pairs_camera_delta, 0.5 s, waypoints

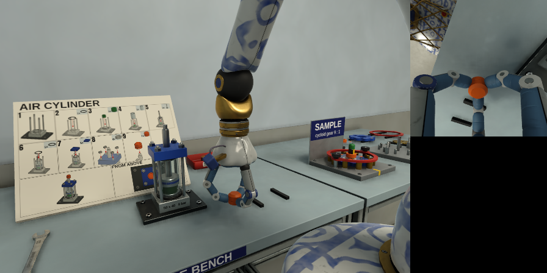R 64 141 496, 3 98 20, -42 -16 89, 22, tips 0 -20 132, 16 9 132, -16 9 132. Base. Camera 1126, -4 -98 -20

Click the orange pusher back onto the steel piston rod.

position x=-21 y=-158 z=-26 rotation rx=-0.1 ry=+0.0 rz=-0.2 grip=-15 thumb thumb_x=+0 thumb_y=+13 thumb_z=-8 index index_x=-20 index_y=-11 index_z=-16 middle middle_x=+20 middle_y=-11 middle_z=-16 | base forward=+0 left=+0 turn_left=+0.0
